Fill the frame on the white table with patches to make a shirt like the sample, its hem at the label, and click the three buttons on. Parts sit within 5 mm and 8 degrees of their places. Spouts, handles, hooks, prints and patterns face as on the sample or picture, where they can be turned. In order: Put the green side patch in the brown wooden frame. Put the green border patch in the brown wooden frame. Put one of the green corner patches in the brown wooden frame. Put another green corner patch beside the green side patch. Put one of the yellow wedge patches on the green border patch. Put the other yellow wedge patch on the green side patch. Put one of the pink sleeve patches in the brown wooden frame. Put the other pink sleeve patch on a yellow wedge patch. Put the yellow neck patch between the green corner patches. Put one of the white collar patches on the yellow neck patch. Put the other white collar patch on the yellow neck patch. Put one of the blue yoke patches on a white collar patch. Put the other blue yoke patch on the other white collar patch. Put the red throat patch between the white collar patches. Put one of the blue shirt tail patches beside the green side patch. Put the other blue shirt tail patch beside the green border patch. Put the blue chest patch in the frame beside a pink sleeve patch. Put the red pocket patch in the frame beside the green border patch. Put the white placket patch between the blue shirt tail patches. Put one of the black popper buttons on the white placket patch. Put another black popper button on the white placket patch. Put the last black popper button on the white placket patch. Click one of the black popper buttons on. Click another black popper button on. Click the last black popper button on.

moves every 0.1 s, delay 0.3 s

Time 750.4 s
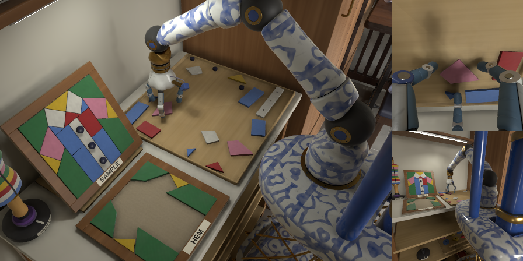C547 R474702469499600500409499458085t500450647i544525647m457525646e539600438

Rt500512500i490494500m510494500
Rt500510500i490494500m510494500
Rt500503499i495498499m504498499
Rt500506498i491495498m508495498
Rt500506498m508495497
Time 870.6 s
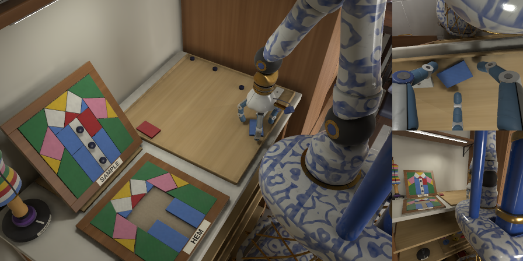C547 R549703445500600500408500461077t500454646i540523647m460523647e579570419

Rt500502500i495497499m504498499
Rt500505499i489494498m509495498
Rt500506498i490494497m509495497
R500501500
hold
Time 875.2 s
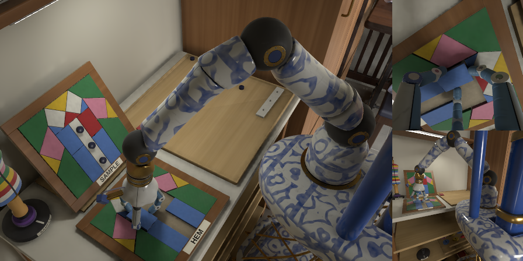C547 R464702366488599493504507600048t500468646i528516646m472516646e533591390

Rt500499500i501500500m499500500
Rt500499500i501501500m499501500
Rt500498500i502501500m498501500
Rt500498500i502501500
Rt500498500i502501500
Rt500498500
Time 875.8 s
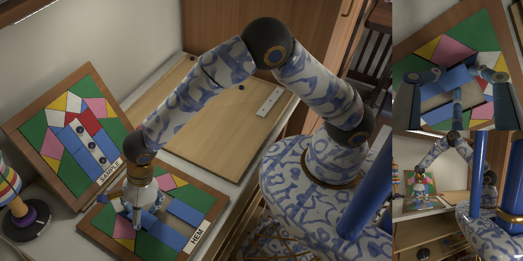C547 R464702366488599493504507600051t500466646i529516646m470517646e533591390

Rt500498500i502501500
R499500498
R498500497
R498500497
R498500498
hold
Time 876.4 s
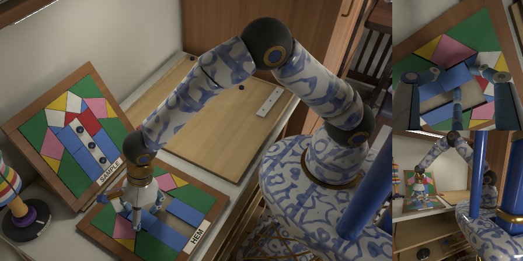C547 R463702365488599493504507600056t500464646i531517646m469517646e533591389

hold
R501497500500500499500i499500500
R501494501501500498500m500500499
R500493501502500496500t500501500
R500493500502500495500t500500501i501500500m499501500
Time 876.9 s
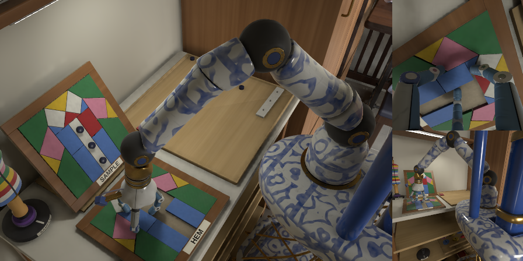C547 R463702365488599493504507600056t500464646i532517646m469518646e533591389

R499495500i501501501
R500498500501500499500t500499500
hold
hold
R501495506500496500500t500497500i502501500m497502500
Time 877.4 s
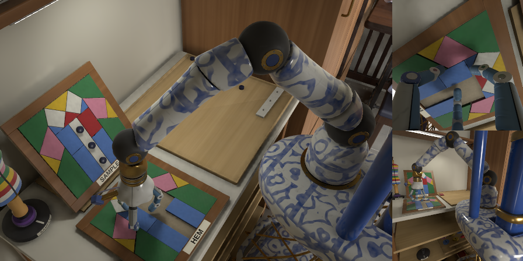C547 R463699365494600496505505600057t500463647i532518646m468518646e532592388

R502490514499491499500t500492500i507504500m493504500
R504489524499484499500t500487500i512507500m488507500
R505491535499477500500t500483500i515509500m485509500
R506494544498471500500t500486500i513508500m487508500
R507497550498467500500t500491500
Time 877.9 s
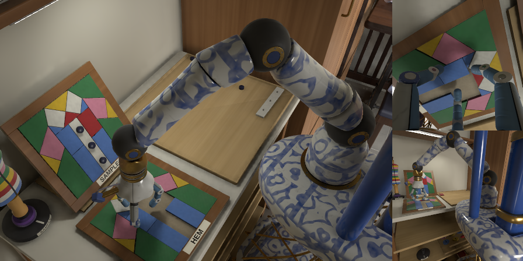C547 R464696369495600495495505600067t500458646i536520647m464521646e533590393

R507499553498465500500
R508500553497464500500
R507501551497466501500
R507502548497468501500e506508538
R506504541497472501500
